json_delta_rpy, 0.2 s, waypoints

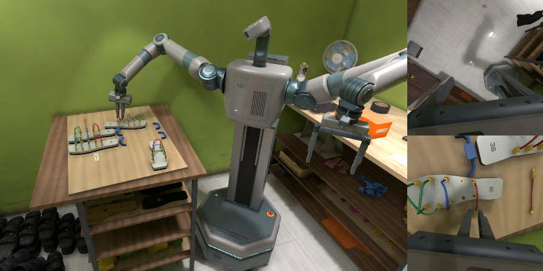R 141 -824 55, -8 -22 -97, 38 -91 18, 18. L 472 380 319, 0 0 -100, 0 -100 0, 128. Base. Camera 1315 276 833, -79 -34 -51, -42 91 4

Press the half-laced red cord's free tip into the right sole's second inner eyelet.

{"right": {"position": {"x": -0.7, "y": -0.3, "z": -1.7}, "rotation": {"roll": -0.1, "pitch": 0.0, "yaw": 0.0}}, "left": {"position": {"x": -0.1, "y": 0.1, "z": 0.0}}, "base": {"forward": 0.1, "left": -0.1, "turn_left": 0.0}}
